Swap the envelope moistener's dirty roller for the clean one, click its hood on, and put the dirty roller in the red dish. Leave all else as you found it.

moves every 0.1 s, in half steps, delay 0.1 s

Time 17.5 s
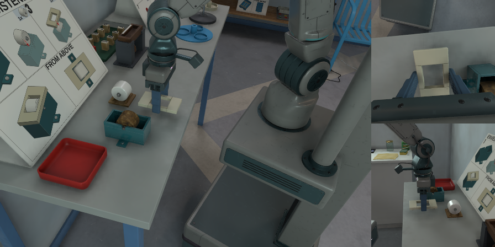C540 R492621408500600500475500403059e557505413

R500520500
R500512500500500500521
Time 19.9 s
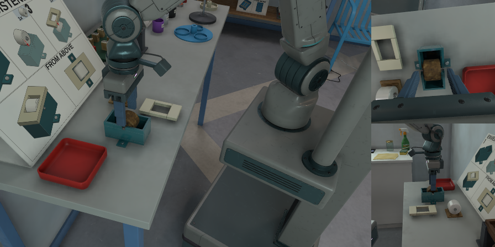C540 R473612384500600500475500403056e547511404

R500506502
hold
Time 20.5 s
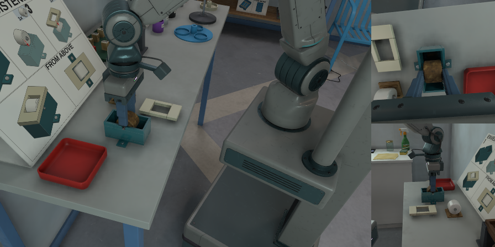C540 R473613384500600500475500403036e547511403

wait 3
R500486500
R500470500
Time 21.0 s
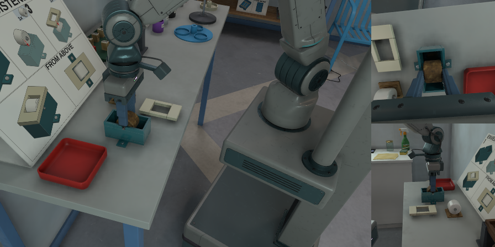C540 R473613384500600500475500403036e547511404

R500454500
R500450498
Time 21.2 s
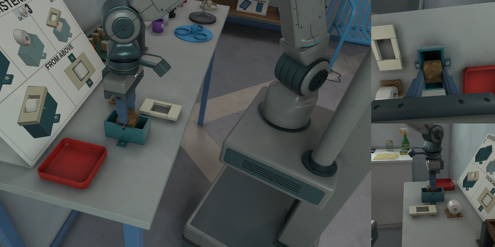C540 R473609384500600500475500403036e549510405

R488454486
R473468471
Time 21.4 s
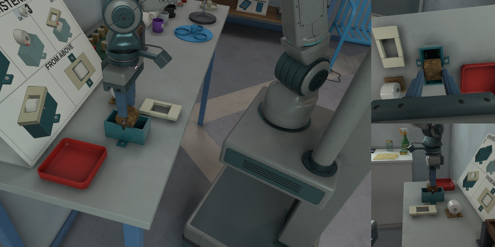C540 R472604384500600500475500403037e550509405

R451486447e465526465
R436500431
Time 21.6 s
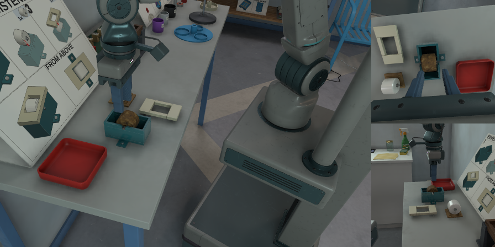C540 R469601380500600500475500403025e546512402

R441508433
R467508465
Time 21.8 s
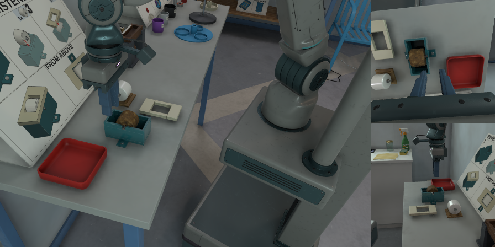C540 R462601372500600500475500403025e540517397

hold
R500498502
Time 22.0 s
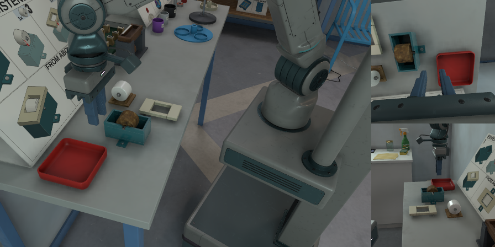C540 R459602369501600500475500403025e539518396

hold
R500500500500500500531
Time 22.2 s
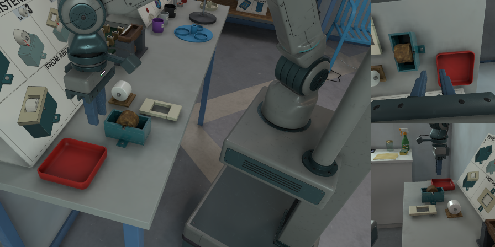C540 R459602369500600500475500403025e539518396

R506500508
R514500516
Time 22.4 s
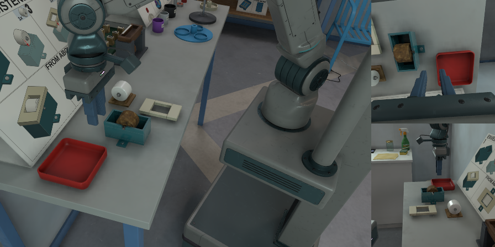C540 R460602370500600500475500403043e539517396

R527500529
R539504541
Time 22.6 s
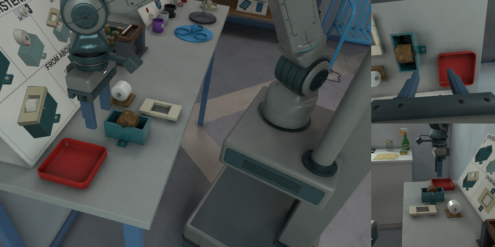C540 R461602372500600500475500403056e541516398

R543510549
R547516551
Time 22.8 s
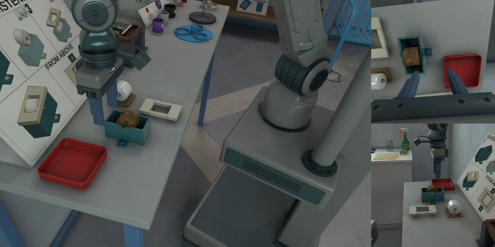C540 R466603376500600500475500403056e545513401

R539524543
R527530529
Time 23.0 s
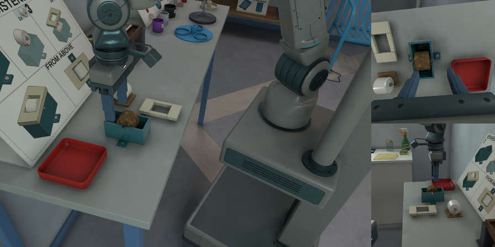C540 R471605381500600500475500403056e548510404

R512534514
R504534504
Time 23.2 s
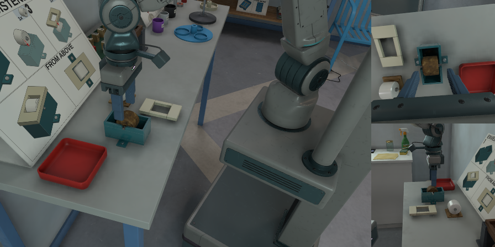C540 R473608384500600500475500403056e548510404

R502526502
R500518500
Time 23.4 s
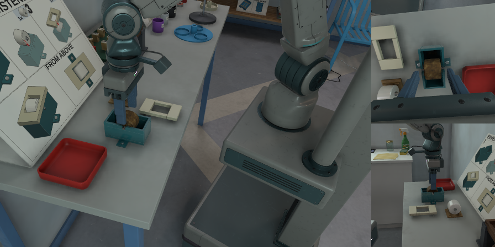C540 R473612384500600500475500403056e547511404

R500508500
hold
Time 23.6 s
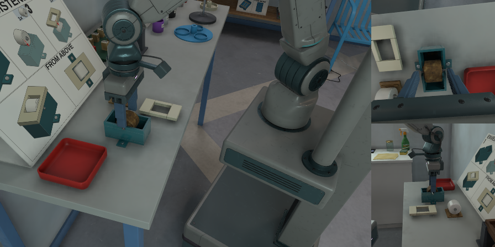C540 R473613384500600500475500403056e546511403

hold
R500500500500500500469
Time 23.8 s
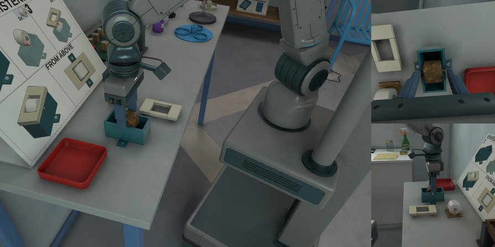C540 R473613384500600500475500403056e547511403

R500500500
hold
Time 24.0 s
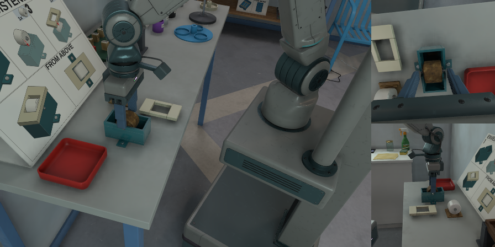C540 R473614384500600500475500403036e546511403

hold
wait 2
R500484500
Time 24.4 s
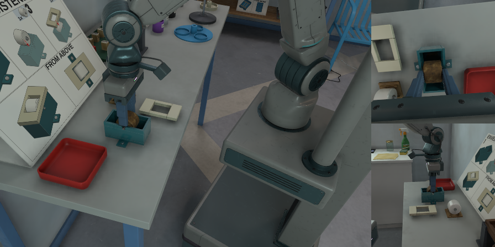C540 R473614384500600500475500403036e546511403

R500470500
R500454500
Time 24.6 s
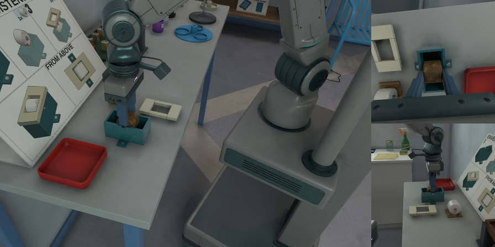C540 R473612384500600500475500403036e548511404

R500450498
R488454486
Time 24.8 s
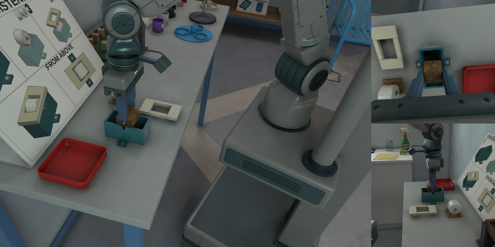C540 R473607384500600500475500403036e549510405

R473466471
R451484447
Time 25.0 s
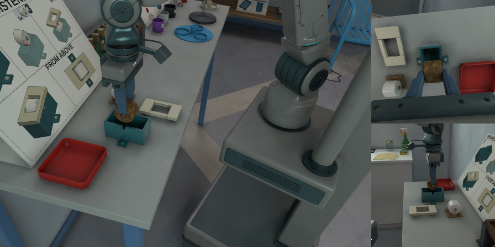C540 R471602382500600500475500403036e548510404

R436498431
R428512422
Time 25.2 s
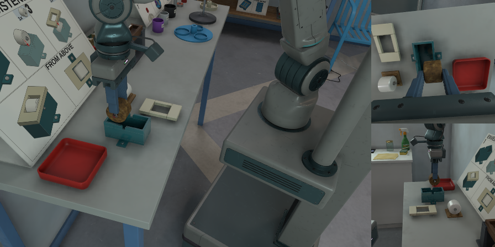C540 R466601376501600500475500403036e542514400

R428520422500500502500
R436524429e443560451
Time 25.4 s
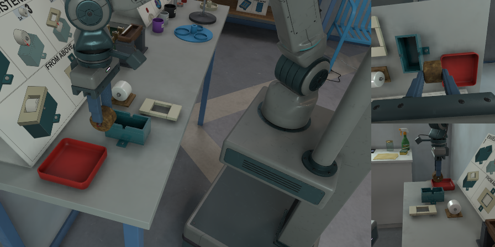C540 R458602368501600500475501403036e535521395

R449524443e453556459
R465524461e467542473
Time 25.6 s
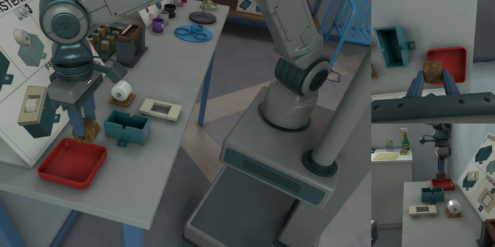C540 R452605361500600501475501403036e530527390

R478520478
R490512492
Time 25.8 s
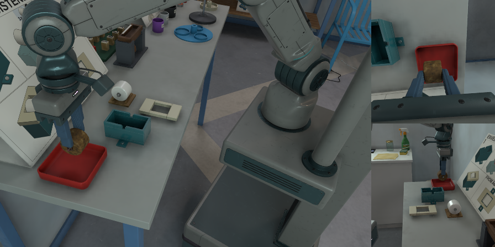C540 R448608357500600501475501403036e527530388

hold
hold
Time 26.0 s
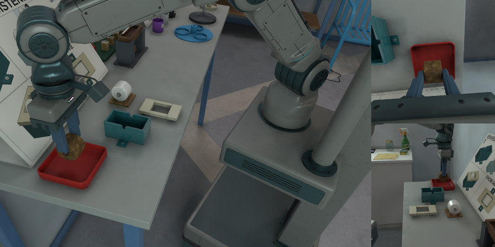C540 R447609357500600500475500403036e527531388

R502498500
R502500500
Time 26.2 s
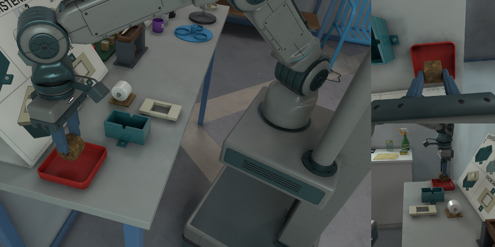C540 R447609357500600500475500403036e527531388

R500512500
R500524500
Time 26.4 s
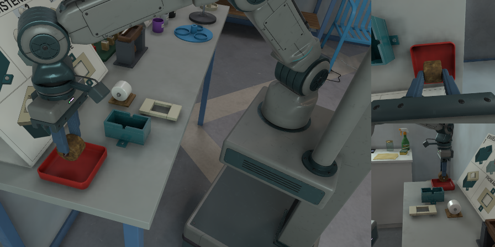C540 R448610357500600500475500403036e527531388

R500532500
R502530502
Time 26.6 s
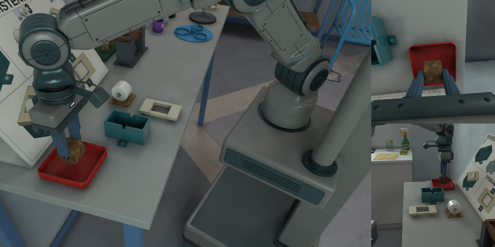C540 R447613356500600500475500403036e526532387

R500520502
R500512500500500500521
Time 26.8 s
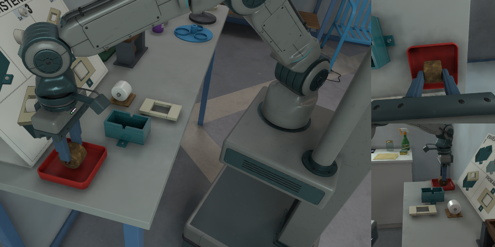C540 R447616357500600500475500403036e526532387

hold
R502502500
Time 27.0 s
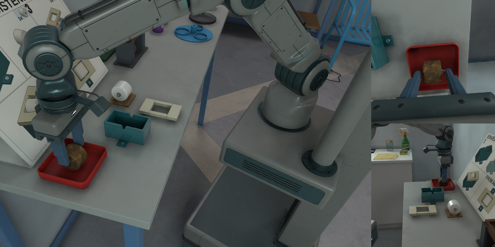C540 R447616356500600500475500403057e526533387

hold
hold
hold
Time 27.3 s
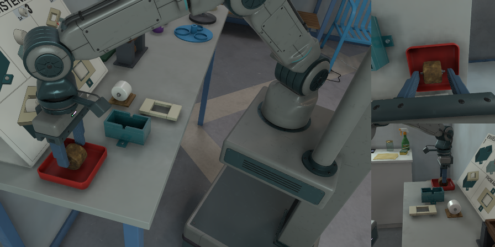C540 R448617357500600500475500403057e526532387

R500484500
R500470504500500500508
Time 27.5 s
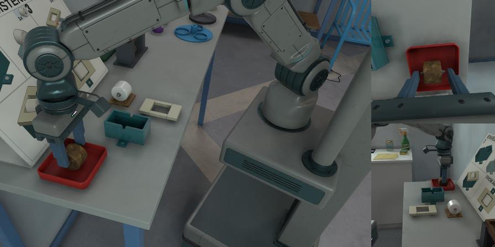C540 R448616356500600500475500403057e526532387

R504464518
R509468536
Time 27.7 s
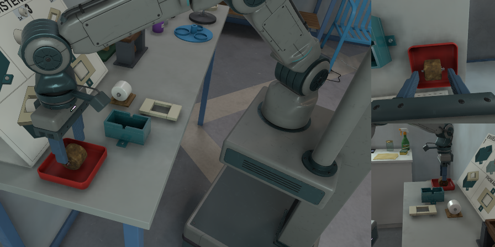C540 R448612358500600500475500403065e527530388

R515474560
R520480578
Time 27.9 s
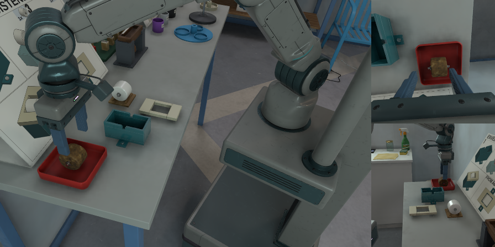C540 R449609363500600500475500403065e529527392

R524484589
R524488595
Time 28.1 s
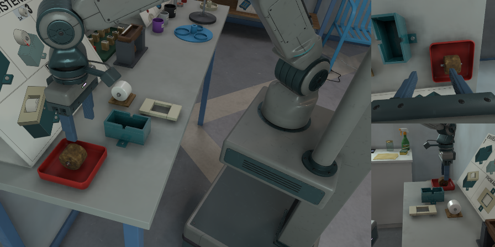C540 R452607373500600500475500403065e532522396

R524492595
R524494595
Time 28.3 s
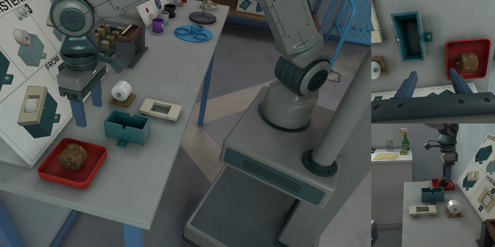C540 R454607383500600500475500403065e535519401

R524496595
R524498597
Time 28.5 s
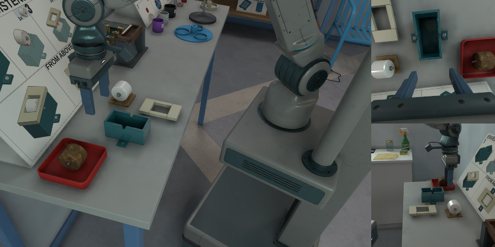C540 R457606393500600500475500403065e538516406

R524500597
R524504593
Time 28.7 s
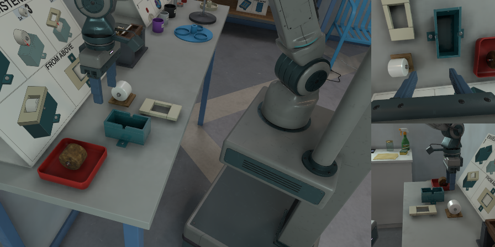C540 R459606403500600500475500403065e540513410

R522506582e515488524
R518508568e510492518
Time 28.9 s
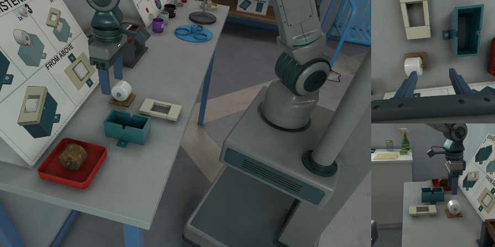C540 R462607412500600500475500403065e542512413

R513512548e504496512
R509512532
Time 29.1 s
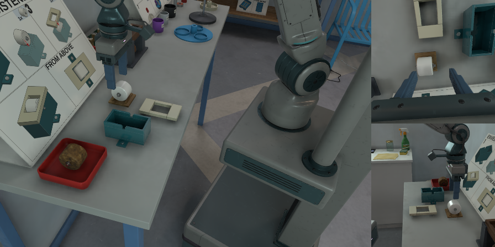C540 R463608418500600500475500403065e542511414

R504508514
R502502504
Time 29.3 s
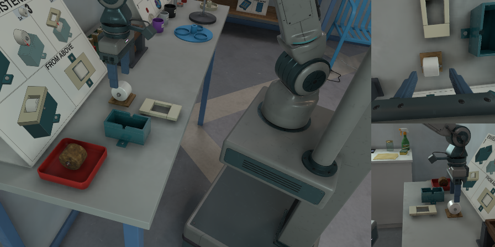C540 R464609420500600500475500403065e542511415

hold
R500500500
R500502500500500500492
